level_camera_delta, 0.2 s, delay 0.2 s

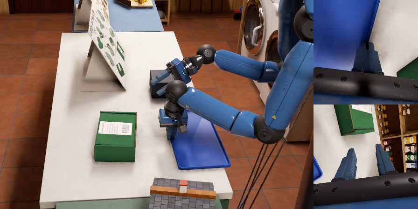R 32 874 1581, -81 47 -34, -50 -87 0, 40. L 85 997 1447, -3 96 26, -99 0 -14, 4. Base. Camera 1017, 2 51 86, 100 -3 0

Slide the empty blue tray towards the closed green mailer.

R499500500500500500500 L446500494500500500497 B500500500
